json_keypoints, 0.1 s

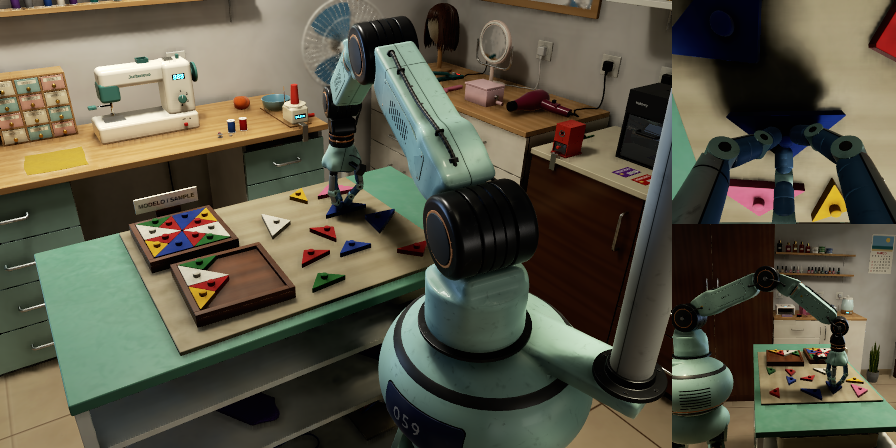R -304 -569 36, -1 0 -100, 72 -70 0, 11, tips 0 -11 147, 13 7 147, -12 7 147. Base. Camera 592 374 672, -60 -65 -48, -73 68 -1
{"arm": {"points": [-303.3, -568.5, 155.8, -315.4, -558.3, 35.8, -293.2, -579.9, 35.7], "thumb": [0.0, -11.4, 147.3], "index": [12.9, 7.4, 147.4], "middle": [-12.3, 7.0, 147.3]}, "base": [0.0, 0.0, 0.000]}

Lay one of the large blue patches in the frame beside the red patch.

{"arm": {"points": [-302.0, -568.2, 167.8, -310.1, -561.8, 47.8, -295.7, -575.8, 47.7], "thumb": [0.0, -5.4, 144.3], "index": [5.9, 3.4, 143.4], "middle": [-6.3, 4.0, 143.3]}, "base": [0.0, 0.2, 0.000]}
